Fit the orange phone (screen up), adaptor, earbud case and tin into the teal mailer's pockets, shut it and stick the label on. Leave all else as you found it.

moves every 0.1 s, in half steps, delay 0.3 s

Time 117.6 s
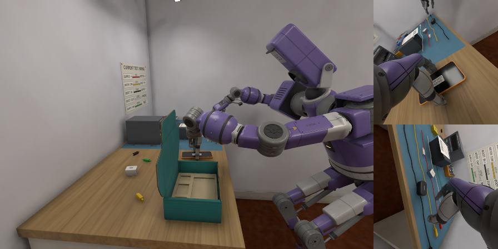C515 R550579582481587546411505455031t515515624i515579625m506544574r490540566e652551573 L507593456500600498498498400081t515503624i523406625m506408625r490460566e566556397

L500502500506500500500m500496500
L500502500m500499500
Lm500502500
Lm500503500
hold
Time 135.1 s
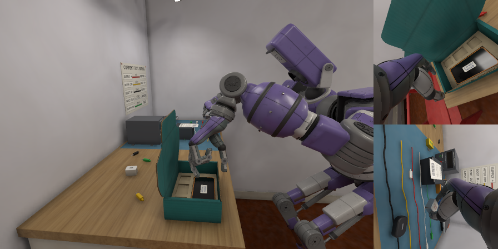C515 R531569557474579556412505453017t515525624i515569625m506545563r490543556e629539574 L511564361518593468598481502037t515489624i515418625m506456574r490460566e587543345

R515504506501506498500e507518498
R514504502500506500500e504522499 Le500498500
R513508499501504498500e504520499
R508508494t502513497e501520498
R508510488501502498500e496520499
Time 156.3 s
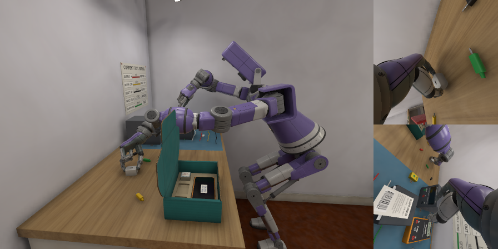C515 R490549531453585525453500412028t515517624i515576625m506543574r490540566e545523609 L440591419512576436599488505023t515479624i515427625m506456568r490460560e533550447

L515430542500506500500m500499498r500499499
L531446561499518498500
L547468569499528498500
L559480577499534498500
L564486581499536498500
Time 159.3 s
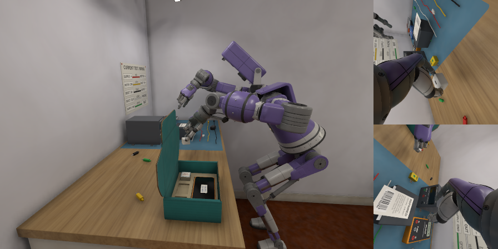C515 R490549531453585525453500412028t515517624i515576625m506543574r490540566e545523609 L496574456438574473517478404023t515479624i516427625m506455563r490458556e586540403

R500456500e500494485 L502456501e499472504
R500464500e501488490 L500464500e499476504
R500468500501500502500e502484492 L498470499e499478502
R500468500e502484492 L500468500e499476502
R500468500e502484492 L500468500e499476502
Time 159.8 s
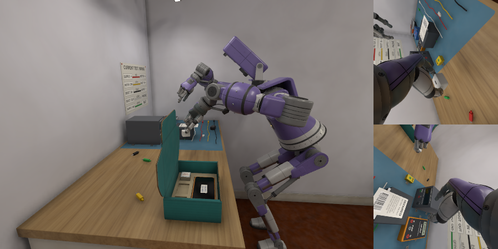C515 R490539531453585525453500412028t515517624i515576625m506543574r490540566e544524606 L496564456438573473517479404023t515479624i516427625m506455563r490458556e586534403

R498470499e502484492 L500468500e499476502
R498468499e501482490 L500466500e499476504
R500464500e501482488 L498464499e497478503
R500464500e501486488 L498464499t502486497r500499499e497478503
R498472499499500498500e502490486 L499472502e497480503
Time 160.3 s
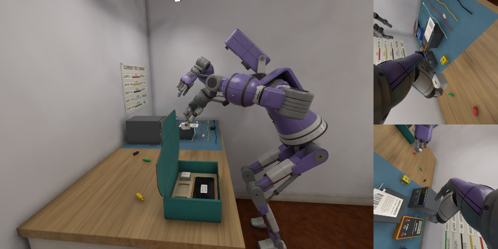C515 R490530531452584525453500412028t515517624i515576625m506543574r490540566e544519604 L496555456438574473517479404023t515479624i516427625m506455563r490458556e585527403

Re500504485 L499486502
L500498500
R500502500
hold
hold
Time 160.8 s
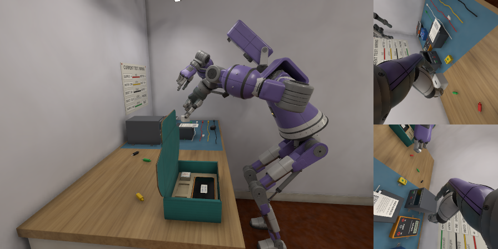C515 R490522531453585525453500412028t515517624i515576625m506543574r490540566e545517601 L496547456438574473517479404023t516479624i516427625m506455563r490457555e585522404

hold
B499502500
B498505501
B497509501
B496513502
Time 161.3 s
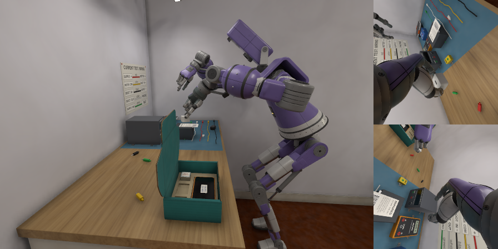C515 R490522531453585525453500412028t515517624i515576625m506543574r490540566e545517600 L496547456438574473517478404023t516479624i516427625m506455563r490457555e585522404

B494517502
B493521503
B491525503
B490528504
B490531504
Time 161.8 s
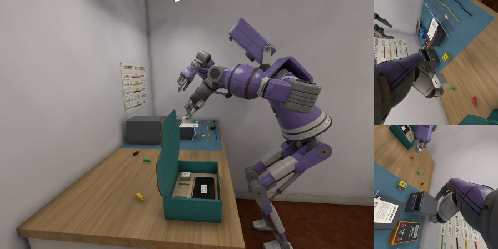C515 R491522523453585524453500411028t515517624i515576625m506543574r490540566e546517594 L497547448438574472517478404023t516479624i516427625m506455563r490457555e587522398

B489533504
B488535504
B487536505
B487537505
B487538505
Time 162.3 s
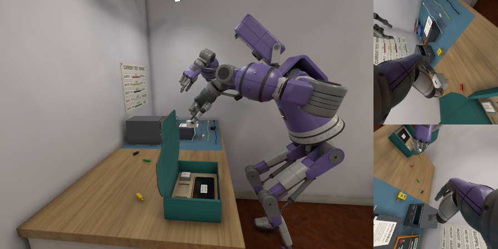C515 R495522504453585524455500411028t515517624i515576625m506543574r490540566e548517577 L502547429439574471519478404023t516479624i516427625m506455563r490457555e592522382

B487538505
R500500500 B487538505
B487538505
B487536505
B488534505
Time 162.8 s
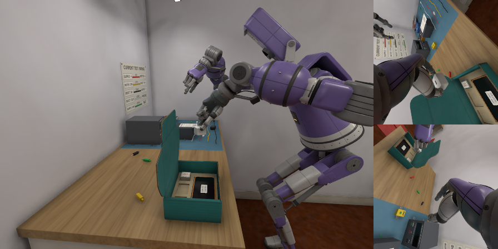C515 R500522481452585523456500410028t515517624i515576625m506543574r490540566e552517555 L509547406439574470521479405023t516479624i516427625m506455563r490457555e600522360

B489532504
B490530503
B491526503
B492523503
B493519503
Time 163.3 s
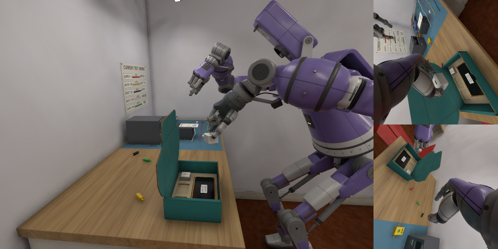C515 R506522459452585522458500409028t515517624i515576625m506543574r490540566e556517534 L516547385440574469522479405023t516479624i516427625m506455563r490457555e607522340

B495516502
B496512502
B498507501
Lt500486497
hold
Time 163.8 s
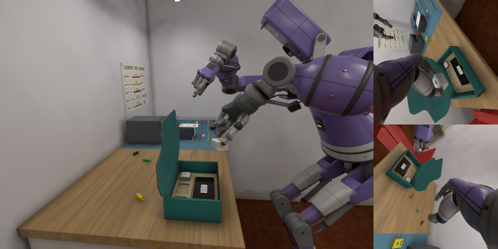C515 R509522448452585522459500409028t515517624i515576625m506543574r490540566e559517521 L520547373440574469523479405023t516479624i516427625m506455563r490457555e612522328

hold
hold
hold
L472526496500514500500
L441554494501526498500
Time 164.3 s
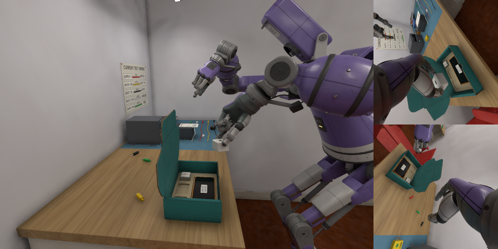C515 R509522446452585521459500409028t515517624i515576625m506543574r490540566e559517519 L520547371440574469523478405023t515479624i516427625m506455563r490457555e613522326

L424570489499532498500
L420572488498536499500
L426568491500536500500
L436558492500530500500
L460536495498518499500
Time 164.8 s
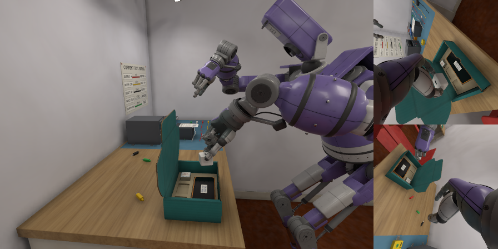C515 R509522446452585522459500409028t515517624i515576625m506543574r490540566e560517519 L508559370436574480504478403023t515479624i516427625m506455563r490457555e605530329

L486512498498506501500
L500498500
hold
L498502499
L486518498
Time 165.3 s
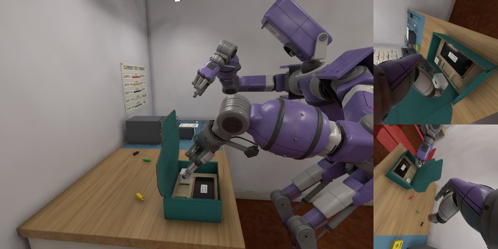C515 R509522446452585522459500409028t515517624i515576625m506543574r490540566e560517519 L496569369434575493486478403023t515479624i516427625m506455563r490457555e592539338

L476534497
L474542497
L480544496
L490540497
L497538497
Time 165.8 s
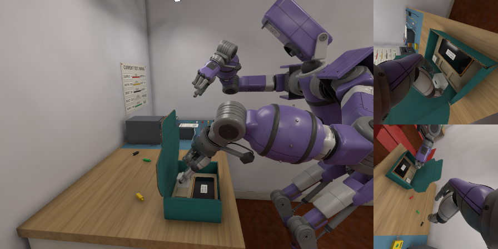C515 R509522446452585522459500409028t515517624i515576625m506543574r490540566e560517519 L493574369434574492487478403023t515479624i516427625m506455563r490457555e591541340

L499528498
L500522500
hold
hold
hold
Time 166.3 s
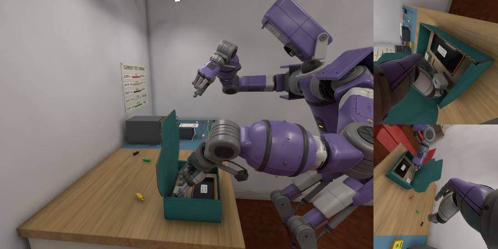C515 R509522446452585521459500409028t515517624i515576625m506543574r490540566e560517519 L491583368434574492487478403023t515479624i516427625m506455563r490457555e589545343

hold
L501504498
L501510498
L500512500500502500500
L500510500t501490498i500511498
Lt500496500i500504500
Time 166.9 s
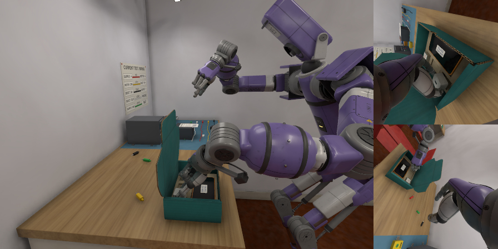C515 R509522446452585521459500409028t515517624i515576625m506543574r490540566e560517519 L491584368434574492487478403023t515479624i516427625m506455563r490457555e589545343

L500502500t500501500i500499500
Lt500501500i501499500
Lt500502500i501498500
hold
Li500499500
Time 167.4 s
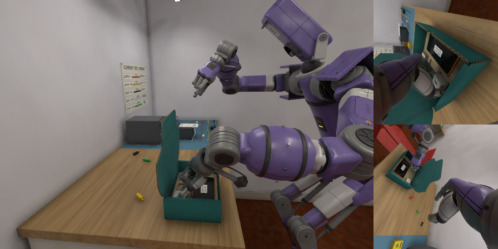C515 R509522446452585521459500409028t515517624i515576625m506543574r490540566e560517519 L491586368434574493486478403025t515481624i515425625m506455563r490457555e589546343

Lt500501500m500500501r500500501
Lm500501505r500502505
Lt500501500m500500506r500501505
L500498500t500501500m500500506r500501505
L500490500i500499500m500500506r500501505
L501480502t500501500r500501505
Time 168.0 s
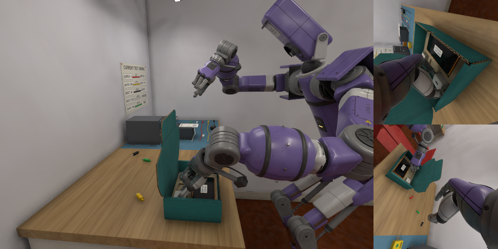C515 R509522446452585521459500409028t515517624i515576625m506543574r490540566e560517519 L491586368434574493486478403028t515482624i516424625m506456565r490457557e589546344

L503470503m500500503
L506462502r500501502
L513448504e512474480
L523438507
L527440506
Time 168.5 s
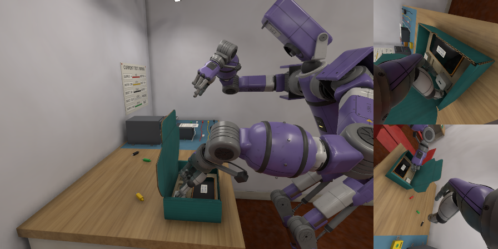C515 R509522446452585521459500409028t515517624i515576625m506543574r490540566e560517519 L491584368434574493486478404029t515483624i516423625m506456573r490459565e589545343

L526450505
L516470502
hold
hold
hold
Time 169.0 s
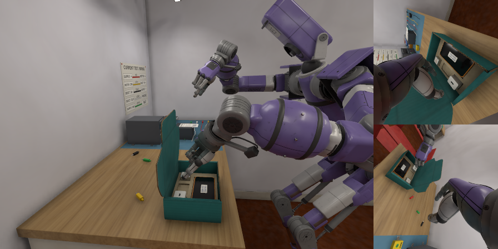C515 R509522446452585521459500409028t515517624i515576625m506543574r490540566e560517519 L497568369433574492486478404029t515484624i516423625m506456574r490460566e593538338

Li499500500
Lt500503501i500495501m500501505
Lt500512502i503486502m499497522
Lt500521500i505478500m498475542
Lt500523498i506480498m500451542
Lt500516497i506486497m501444525
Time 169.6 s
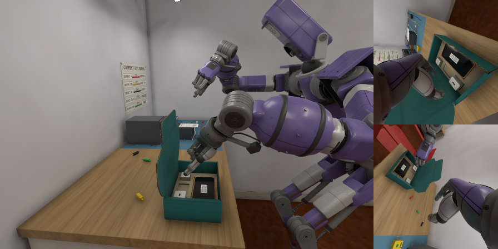C515 R509522446452585521459500409028t515517624i515576625m506543574r490540566e560517519 L498567370434574493486478404033t515486625i515419626m506457578r490460566e593538337

Lt500508498m502465507
Lm501483500
hold
hold
Lm500499500
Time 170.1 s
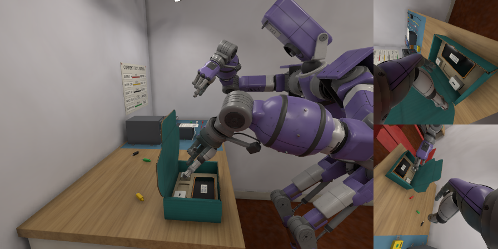C515 R509522446452585521459500409028t515517624i515576625m506543574r490540566e560517519 L498567370434574493486478404096t515511623i524394624m506398625r490460566e593538337

hold
R501502504t500497500i500502500 L500498500502498499500t500493501i500506501m500503500
R511516534t500492500i500508500 L505488504511486491500t500488501i500512501m500509500
R523534571t500488500i500512500 L512478508520474481500t500485501i500515501m500513500
R530544592 L518472509528466475500t500487500i500512500m500512500
R533546595 L520470510532462469500t500487500i500512500m500512500
R532544592 L521470508533462470500t500487500i500512500m500512500
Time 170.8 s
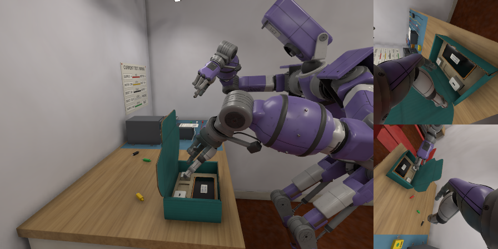C515 R510523447452585521459500409030t515516624i515578625m506543574r490540566e560519522 L498567370435575493487480403096t515508624i524398625m506396625r490460566e593538337

R530544592 L519468507533462470500t500487500i500512500m500512500
R531544594 L519468507533460470500t500489500i500512500m500512500
R532544592 L519470507532460469500t500491500i500512500m500512500
R532544592e590506578 L521472506533462470500t500491500i500505500m500512500
R531544594 L521472506533462470500t500498500i500505500m500505500
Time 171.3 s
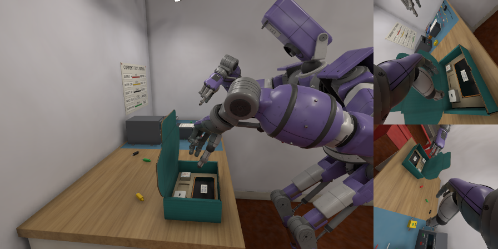C515 R518535473451585521459499409046t515505624i515589625m506543574r490540566e574529545 L504559372460592499522509403049t515484624i524422625m506419625r490460566e595535336

R531544594 L521472506533460470500t500497500m500504500
R530544592 L519472505533460470500t500498499e523480484
R530546592 L520472504533460470500t500499500
R530544592 L522474504533462470500t500498500i500502500
R531544594 L521476506531464471500t500493499i499504499m500503499r500499498
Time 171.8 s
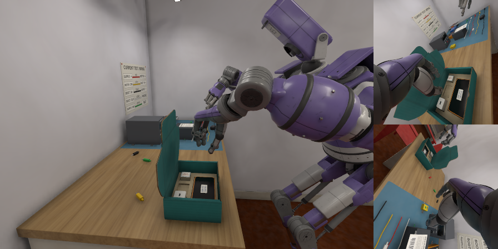C515 R527547498451585521459499409046t515505624i515589625m506543574r490540566e599531566 L510551375483597518559524423026t515474624i524434626m506433625r490460566e599533333

R531544594 L519478505528468475500t500499500i500499500m500501500r500499500
R531546594 L512486503518478482500i500498500
R532546592 Lr500500501
R531546594 Lm500499500
R531544594
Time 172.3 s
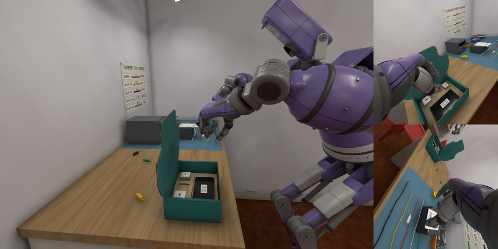C515 R535559523452585521459500409046t515505624i515589625m506543574r490540566e628518576 L516544377498591542587523456018t515469624i523437625m506436625r490459565e606527328

R531544594
R530544594
R530544594
R529540587
R521528558
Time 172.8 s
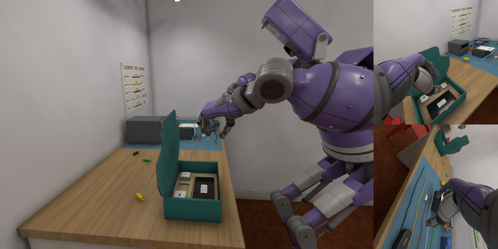C515 R543571548452585521459499409046t515505624i515589625m506543574r490540566e642503575 L517543377499589545589521460022t515471624i524435625m506435625r490459566e607527328

hold
hold
hold
R485520508502500501500
R475540516502498501500
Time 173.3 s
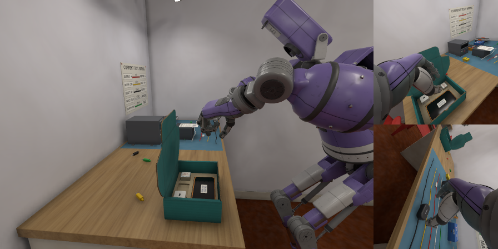C515 R549579565451585521459499409046t515505624i515589625m506543574r490540566e646505575 L517543378499589545589521460022t515471624i524435625m506435625r490459566e607527328

R475546514
R481542509t500504500i500496500
R488536507t500509500i500490500
R493530504t500512500i500488500
R498516501t500503500i500497500
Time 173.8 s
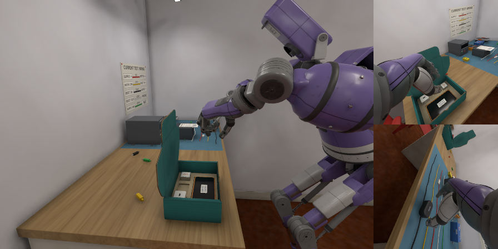C515 R546584567451585521460500408046t515505624i515589625m506543574r490540566e641510576 L517543377499589545589521460022t515471624i524435625m506435625r490459566e607527328

Rt500506500i500494500m500500498r500501499
R500500500t501511499i501488499m500500497r500500497
Rt501513498i501486498m500500497r500500497
Rt501515498i501485498m500500497r500500497
Rt501515498m500500497r500500497
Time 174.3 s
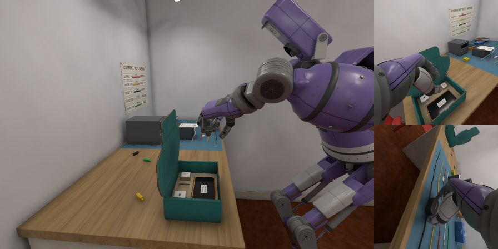C515 R543592568451585522460500408033t515513624i515580625m506543574r490540565e637513576 L517543377499589545589521460022t515471624i524435625m506435625r490459566e607527328

Rm500500497
Rm500500497r500501497
R500496500 L500502506502498499500
R500478500m500500497r500501497 L502512536505492495500
R501456498 L505524570509484490500
R500436492 L506530589510480486500
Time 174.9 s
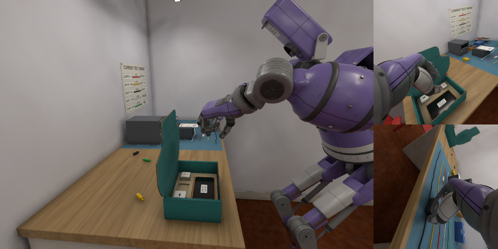C515 R543592568451585522460500408032t515514624i515578625m506544567r490540560e637513576 L517543377499589545589521460022t515471624i524435625m506435625r490459566e607527328

R498424479500498500500i502485498m500501498r500501499 L506532595511480484500
R488440447498496499500 L506532597513480485500
R474464416498492499500 L508532598512478487500
R466482401500490500500 L506532597512478487500
R462486398500490500500 L506532597513478485500e458536532
